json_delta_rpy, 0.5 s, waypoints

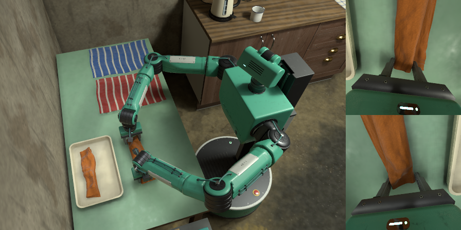R 650 -107 813, -1 2 -100, 100 -1 -1, 65. L 641 130 813, -1 -5 -100, -100 0 1, 50. Base. Camera 721 729 2139, -20 -56 -80, -95 31 2

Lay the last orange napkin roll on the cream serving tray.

{"right": {"position": {"x": -2.5, "y": -0.1, "z": -1.8}, "rotation": {"roll": 0.0, "pitch": -0.4, "yaw": 0.0}, "grip": 0.45}, "left": {"position": {"x": -2.7, "y": -0.5, "z": -1.0}, "rotation": {"roll": 0.2, "pitch": 0.0, "yaw": 0.0}, "grip": 0.34}, "base": {"forward": -0.1, "left": 0.1, "turn_left": 0.0}}
